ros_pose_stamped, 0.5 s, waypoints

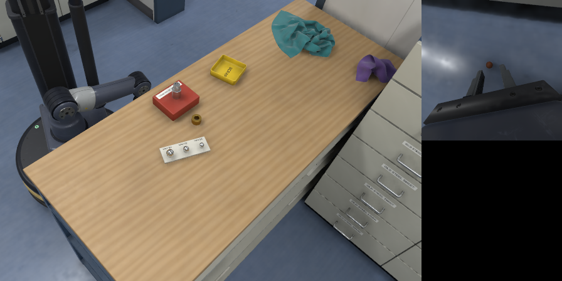R 39 513 64, 32 44 -84, 80 -60 0, 38. Camera 1183 64 1883, -50 30 -81, 39 92 10
pose: {position: {x: 0.0392, y: 0.5127, z: 0.0635}, orientation: {x: -0.857, y: -0.429, z: -0.252, w: 0.129}}
gripper: {position: 0.0375}

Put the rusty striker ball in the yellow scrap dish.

pose: {position: {x: 0.0392, y: 0.5127, z: 0.0595}, orientation: {x: -0.858, y: -0.429, z: -0.252, w: 0.128}}
